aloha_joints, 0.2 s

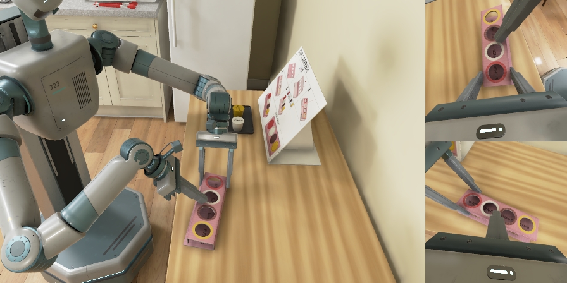R joints 61 33 -54 117 -129 83 34, 673 -81 54, 55 36 -76, 55 -84 0, 0. L joints 64 26 -54 100 -109 82 -10, 667 19 27, 22 -50 -84, -94 -33 -5, 76. Torso joints 577. Base. Camera 990 -669 834, -34 69 -64, 89 45 2
[1.111, 0.458, -0.951, 1.743, -1.894, 1.432, -0.172, 0.59, 1.063, 0.582, -0.943, 2.036, -2.260, 1.455, 0.596, 0.00, 0.577, 0.000, 0.000, 0.000]

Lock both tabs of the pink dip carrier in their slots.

[1.105, 0.451, -0.949, 1.714, -1.860, 1.440, -0.177, 0.55, 1.039, 0.584, -0.955, 2.024, -2.273, 1.438, 0.588, 0.00, 0.576, 0.000, 0.000, 0.000]
